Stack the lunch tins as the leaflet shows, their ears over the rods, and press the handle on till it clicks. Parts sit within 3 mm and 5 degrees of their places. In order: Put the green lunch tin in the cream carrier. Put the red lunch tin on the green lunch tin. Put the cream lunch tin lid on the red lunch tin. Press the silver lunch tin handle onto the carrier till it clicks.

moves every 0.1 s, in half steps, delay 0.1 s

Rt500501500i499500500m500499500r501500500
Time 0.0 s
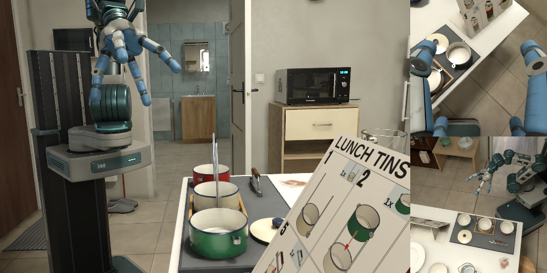C511 R462502426532581450405530489161t500407658i593500658m500593658r407500658e424462526

R508508494501496502500t500510500i491500500m500491500r509500500
R520520487503488505500t500510503i485500505m500485505r515500505
R535536477505478509500t500504500i496500500m500496500r504500500
R547548469504470512500t500502499i498500499m500498499r502500499
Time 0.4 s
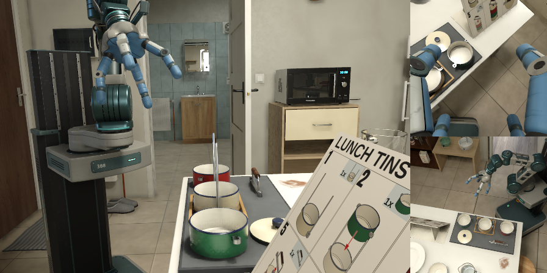C511 R465504424532582453405528484150t500415659i584500660m500584660r416500660e424460524

R554552465504466512500t500500498i503500497m500503497r497500497
R556554464504464512500t500502499i500500498m500500498r500500498
R556554464506464511500t500505501i493500501m500493501r506500501
R556556464506464511500t500519503i472500504m500472504r528500504
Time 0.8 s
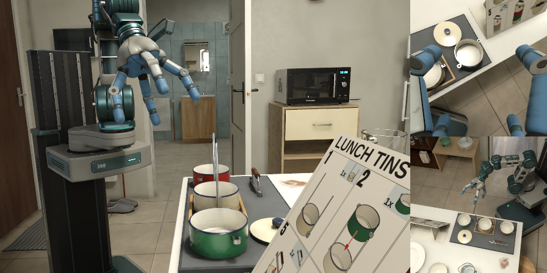C511 R476516417535587465410520461149t500416658i585500658m500585658r415500658e426454508

R556554464505464509500t500502501i497500501m500497501r503500501
R556554464505464506500t500495498i505500498m500505498r495500498
R554552465505464506500
R553554463505464506500
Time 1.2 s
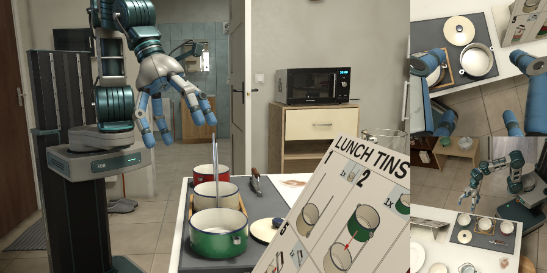C511 R488528410536591479422517440139t500420658i578500659m500578659r422500659e432452488

R552556466507462505500t500499500
R549558468507462505500
R542562472507464505500
R535568477508464503500
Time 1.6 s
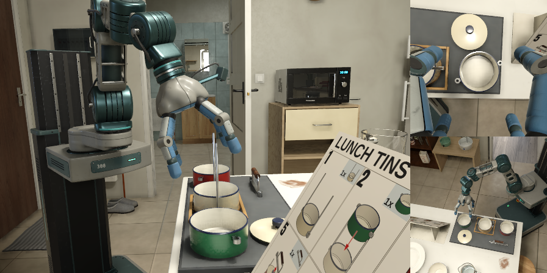C511 R499540404535594494441517421146t500417657i582500657m500582657r417500657e439457467

R526572480510464502500
R517574485510466502500
R511566490507470501500
R504552495506476499500
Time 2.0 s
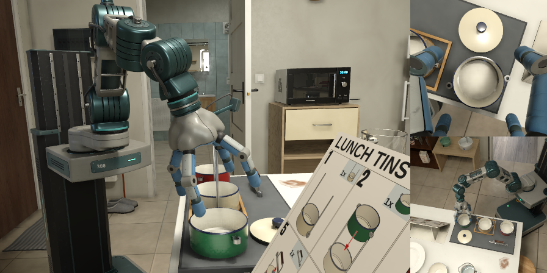C511 R504556401531594510462522410146t500418658i582500657m500582657r417500657e445469450

R501532497504486498500
R499514498
hold
R500500500500500500500
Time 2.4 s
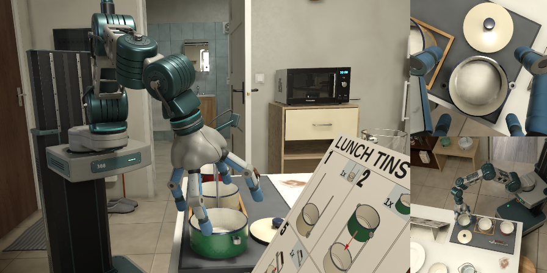C511 R504562400531594515471524407146t500418658i582500657m500582657r417500657e447475443

hold
hold
R498512501
R498530501
